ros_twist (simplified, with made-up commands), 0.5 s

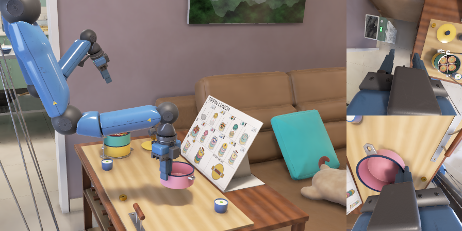R 492 -356 926, 0 0 -100, -92 -39 0, 4. L 485 382 1108, 41 16 -90, 2 -99 -17, 51. Base. Camera 3 -1484 1539, 39 87 -31, 91 -40 3

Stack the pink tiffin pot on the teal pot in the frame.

right_twist: {linear: {x: -0.003, y: 0.233, z: 0.059}, angular: {x: 0.01, y: -0.02, z: 0.85}}
right_gripper: {position: 0.000}
left_twist: {linear: {x: 0.000, y: 0.000, z: 0.000}, angular: {x: 0.00, y: 0.00, z: 0.00}}
left_gripper: {position: 0.051}
cmd_vel: {linear: {x: 0.000, y: 0.000}, angular: {z: 0.000}}
